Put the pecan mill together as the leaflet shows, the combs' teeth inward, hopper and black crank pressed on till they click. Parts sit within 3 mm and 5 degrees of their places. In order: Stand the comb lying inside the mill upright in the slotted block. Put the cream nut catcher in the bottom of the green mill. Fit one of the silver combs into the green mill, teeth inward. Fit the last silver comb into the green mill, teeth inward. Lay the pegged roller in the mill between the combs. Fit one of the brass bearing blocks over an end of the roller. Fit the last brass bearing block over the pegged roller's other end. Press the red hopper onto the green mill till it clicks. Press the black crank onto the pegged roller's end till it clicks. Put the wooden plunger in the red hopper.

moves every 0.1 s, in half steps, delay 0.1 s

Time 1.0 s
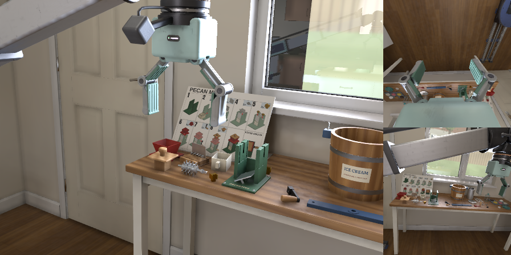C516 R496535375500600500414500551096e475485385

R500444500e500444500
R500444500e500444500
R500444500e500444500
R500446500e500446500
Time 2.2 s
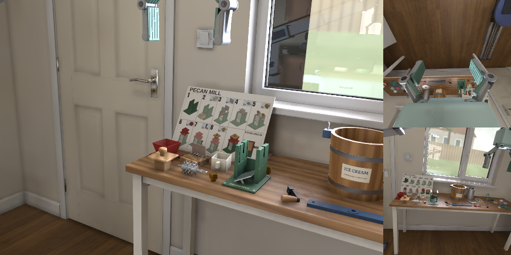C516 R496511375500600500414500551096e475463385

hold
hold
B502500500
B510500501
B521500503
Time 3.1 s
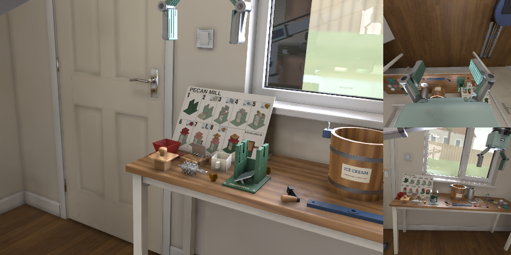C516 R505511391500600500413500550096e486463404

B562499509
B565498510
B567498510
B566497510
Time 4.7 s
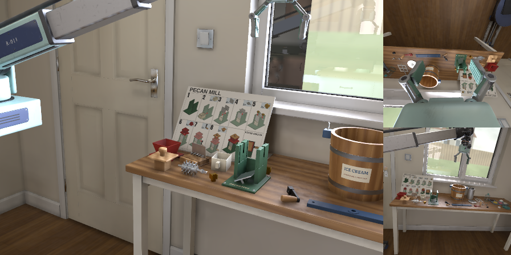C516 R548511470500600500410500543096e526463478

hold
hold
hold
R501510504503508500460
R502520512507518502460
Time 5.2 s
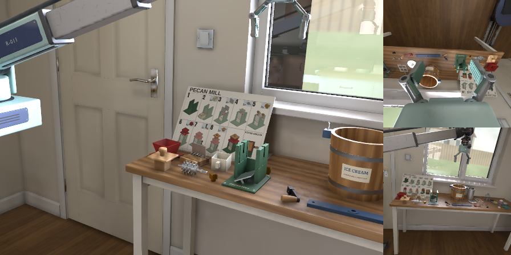C516 R548512470500600500410500544096e526463478

R503540523511536504460
R505554532515550506460
R506570542519564511460
R505580547521574514465
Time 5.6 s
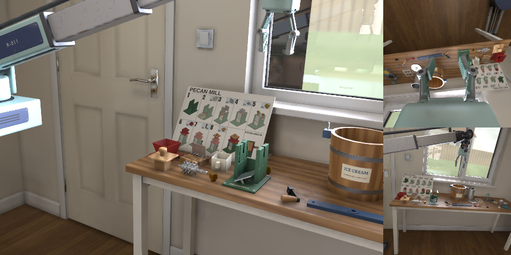C516 R549520475498600508424493565056e528471478

R505588550524580517500
R506590552525582521500
R506590552524582524500
R506590552523582528500
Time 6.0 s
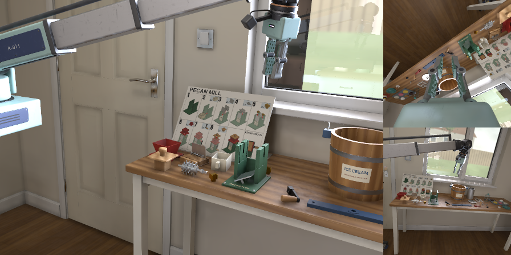C516 R550535483494597524463476590020e530486478

R506590552522580531500
R506588552521578535500
R506588552520578538500
R506590552520576540500
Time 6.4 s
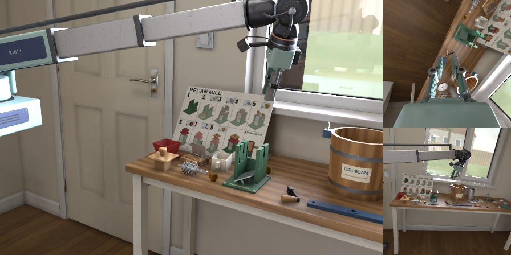C516 R551550492491592539513462592020e533502478

R506590552518576542500
R506590552518574545500
R507588553516572549500
R509588552517570553500
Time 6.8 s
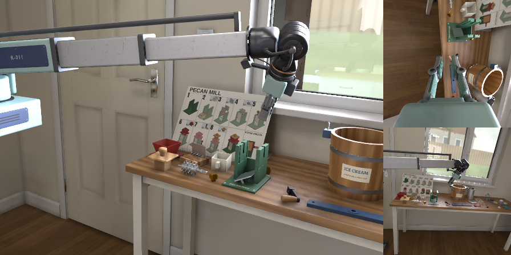C516 R552565501488584553559463572020e535519479

R509588552517568556500
R507590551515566557500
R506588552515562560500
R506588552513560561500
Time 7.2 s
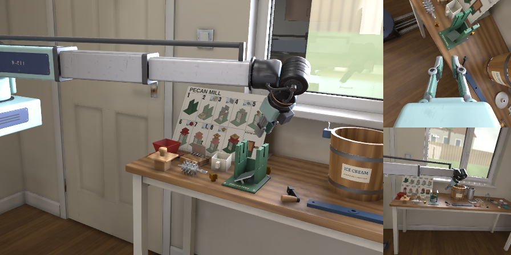C516 R553580510485574566590483540020e538538481

R506590552513558564500
R507588551513556567500
R507588551513554570500
R507588551514552571500
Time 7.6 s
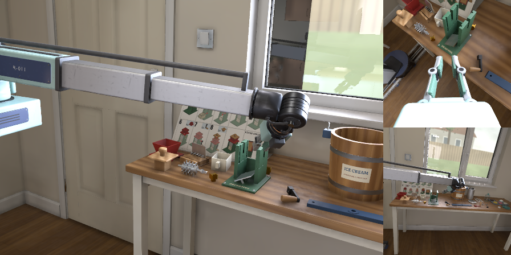C516 R555595519482562577598518508020e541558483

R505590550512548572500
R505588550511546574500
R506588552510542576500
R507588551510538576500
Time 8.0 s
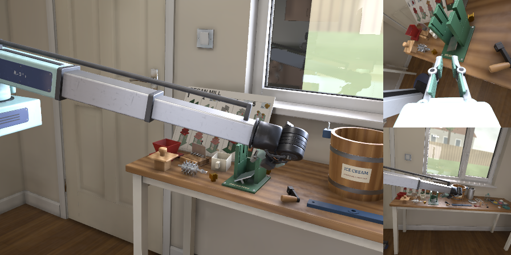C516 R555610527481548585580558485020e543578486

R506584549509534575500
R505576547509528568500
R500558544506520549500
R496538539503512529500
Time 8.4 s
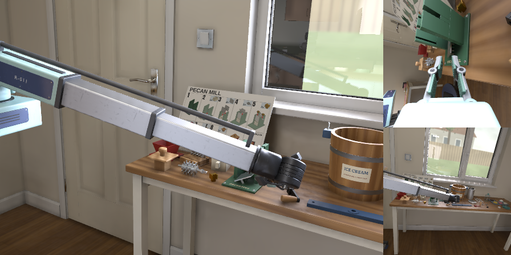C516 R556624536479536591549585478020e545596490

R496520527
R497508515501502504500
hold
hold
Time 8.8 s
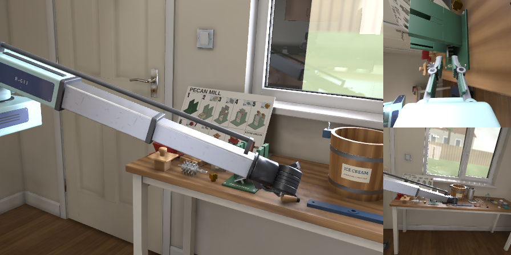C516 R556626539480534592543587477020e544600493

hold
R496506514
R493514529500498503500
R490518542
R488518543500498503500
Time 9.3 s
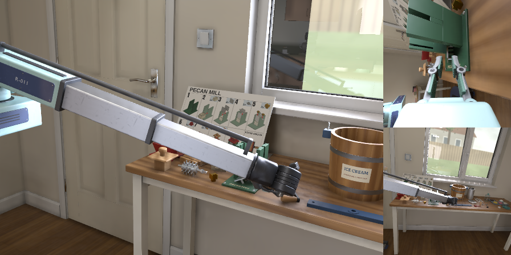C516 R555627542479534592543588478020e544601496

R491514536
R491510528
R495506517
hold
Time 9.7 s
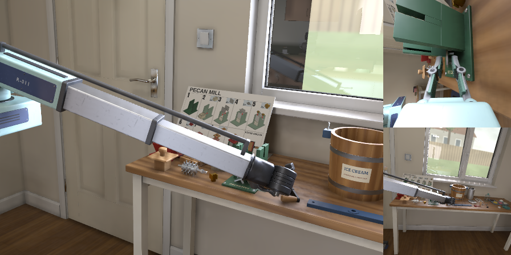C516 R553630548478533592542588478020e543603501

hold
R500500500498500501480
hold
hold
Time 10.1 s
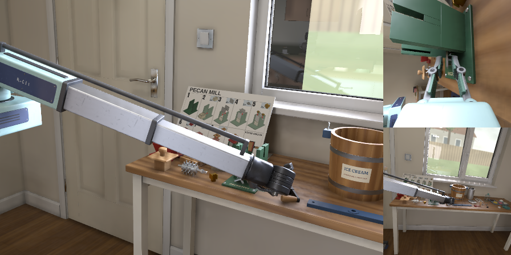C516 R553630548478534592542588478014e543603502

hold
hold
hold
R499494498497500493500
R497488497492500483500
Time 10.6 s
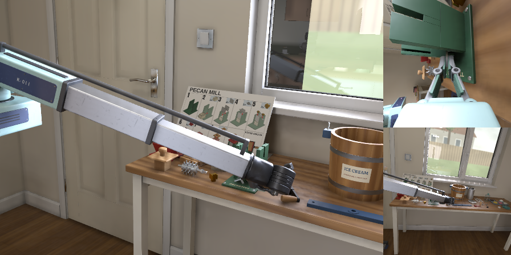C516 R553630548478534591542588477003e542603502

R492482491488500479500
R487478484484500474500
R477474472482500468500
R467470462480500462500
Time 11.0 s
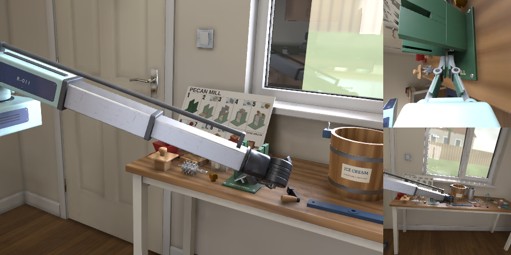C516 R552627547483543589552580471003e537594501

R459464459477498459500
R451458462477494459500
R436452485480484462500
R419444509485470466500
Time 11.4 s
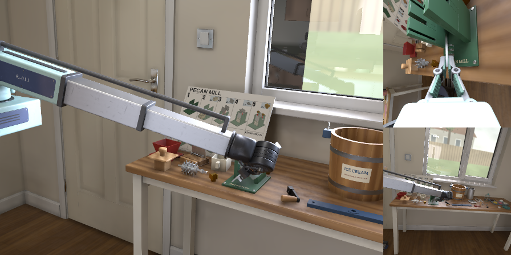C516 R545621540493557582570562463003e524581500

R408442533488458466500
R406446553489450468500
R414458569492444468500
R426474583495440468500
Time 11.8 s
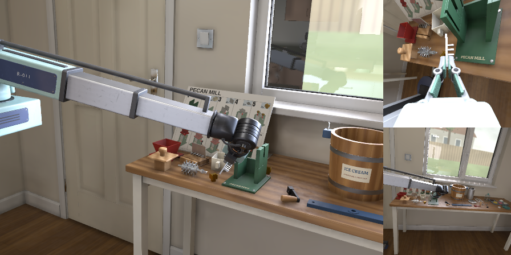C516 R530611546487565575588543478003e513569511

R441492592499438470500
R450504600500436472500
R456512605504436473500
R460514607505436475500
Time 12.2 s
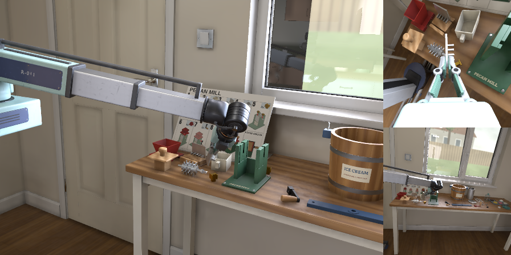C516 R520610561473570566596526511003e511566529

R462516608510436477500
R463516607511434478500
R463516607514436479500
R464516601515438483500
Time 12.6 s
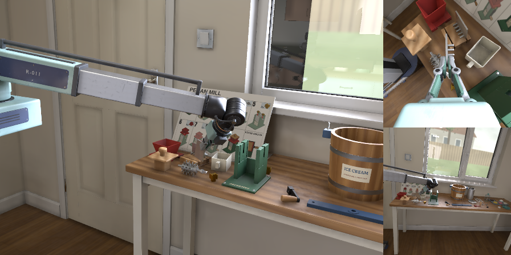C516 R513613580459571557587512548003e512568550

R470514586514448486500
R478516564511460491500
R486518537509476495500
R494522518
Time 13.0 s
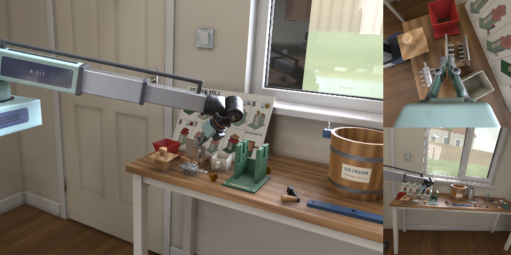C516 R508616593449571548570501571003e513571564

hold
hold
R500502500
hold
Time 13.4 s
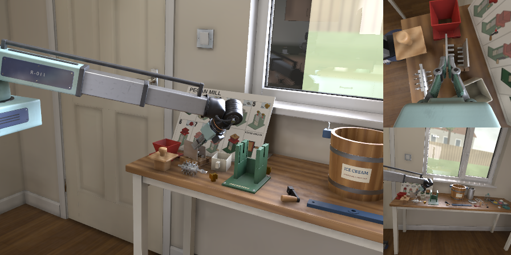C516 R508618595448570548568500574003e513573565

hold
R501504502
R500510503499502498500
R500516503
R500518503
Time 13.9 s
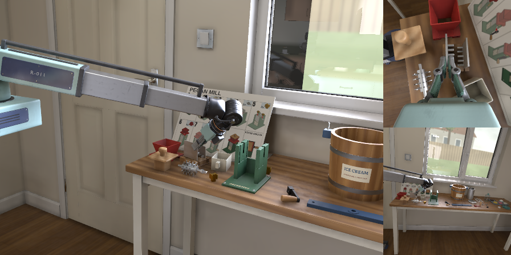C516 R508620595449571548568500573003e513574565

hold
R500508500
hold
hold
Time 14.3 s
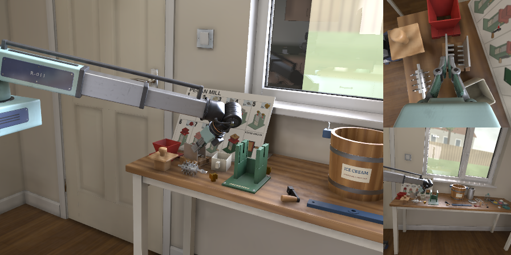C516 R508621595449571548568500573003e513575566

hold
R500506500
R500514500
R500518500
R502516499
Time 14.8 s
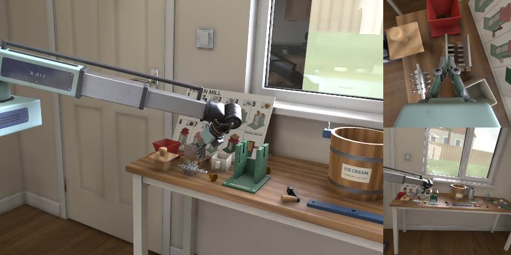C516 R508623595449571548568500573003e513577565

R502510499
hold
hold
R500504500500500500510
R500504500500500500508
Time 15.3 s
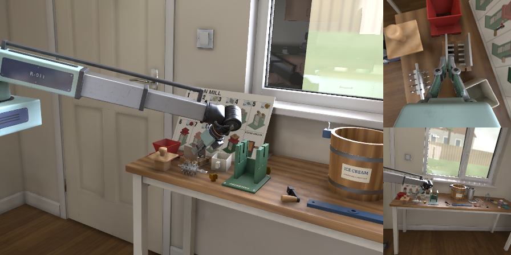C516 R508624595449571548568500573003e513578565

hold
hold
hold
hold
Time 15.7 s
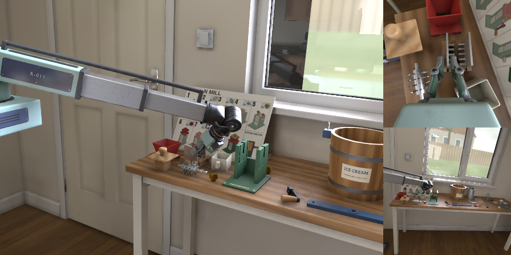C516 R508624595449571548568500573014e513578565

R517478486
R531460472502498496500
R538456464508484481500
R534470465515468465520
R527484473518454449500
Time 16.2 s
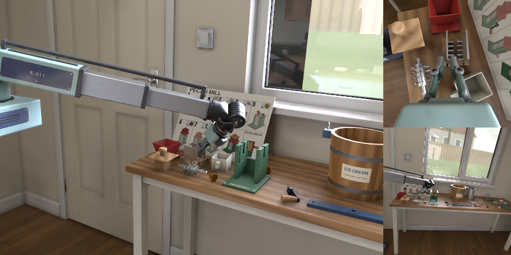C516 R512619591451573548565494576014e516572562

R522494477522446441500
R519500479519440438500
R519502479518436436500
R519502479515434436500
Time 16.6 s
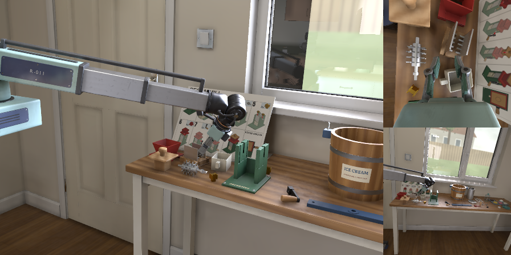C516 R516618587462582543532467589034e513566561

R519502479512432439500
R519502479509430441500
R518502481506428441500
R518502481503428443500
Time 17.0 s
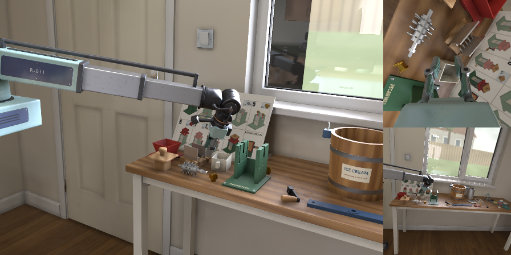C516 R520618583477590537482458589034e507563560

R518500481500428443500
R519500479497426446500
R519500479493426447500
R519500479490426449500
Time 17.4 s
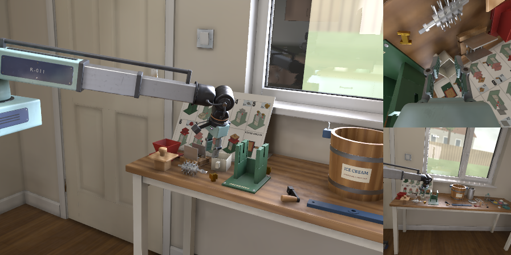C516 R523618580493595531435472571034e502560560

R518502481488428453500
R514508486488442463500
R511512494491460473500
R506512498
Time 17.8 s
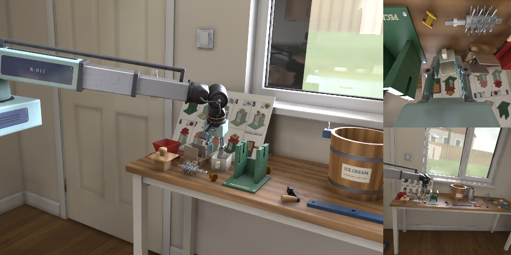C516 R526619577506597525409495541034e497560561

hold
hold
hold
R500500500500500500500
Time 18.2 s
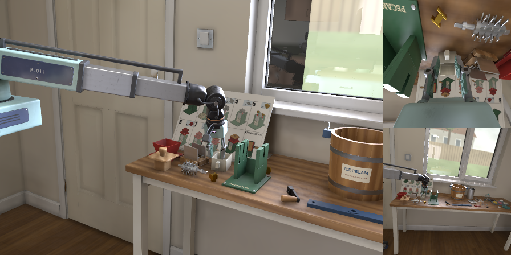C516 R526620577509597524407500536034e496561561

hold
R503510503
R505528509500502500500
R507546515
R507556518
R506552513
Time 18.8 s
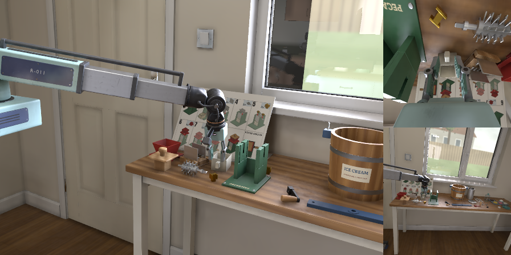C516 R527625578509597524407500536034e497567563

R503540510
R502526506
R503512503
hold
